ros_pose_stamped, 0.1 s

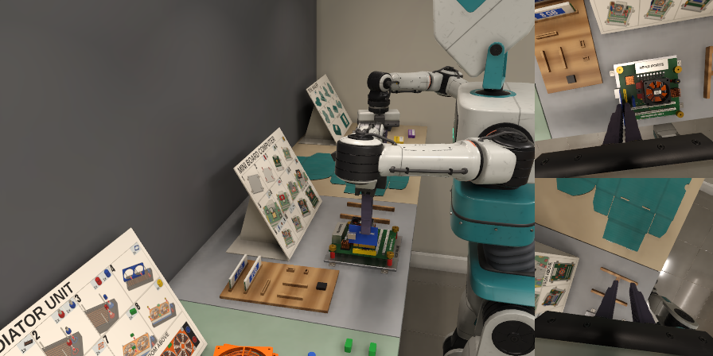R 370 -310 168, 0 0 -100, -97 -23 0, 26. L 345 83 109, 0 0 -100, 0 -100 0, 5. Base. Camera 190 1304 722, 31 -88 -36, -95 -32 -3
right_pose: {position: {x: 0.3698, y: -0.3101, z: 0.1681}, orientation: {x: 0.784, y: -0.621, z: -0.001, w: 0.000}}
right_gripper: {position: 0.0264}
left_pose: {position: {x: 0.3447, y: 0.0828, z: 0.1095}, orientation: {x: -1.000, y: -0.001, z: -0.002, w: 0.001}}
left_gripper: {position: 0.0054}
base: {forward: 0.0000, left: 0.0000, turn_left: 0.000}

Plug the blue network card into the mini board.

right_gripper: {position: 0.0260}
left_pose: {position: {x: 0.3458, y: 0.0803, z: 0.1085}, orientation: {x: -1.000, y: -0.001, z: -0.001, w: -0.003}}
left_gripper: {position: 0.0003}
base: {forward: 0.0002, left: 0.0000, turn_left: 0.000}
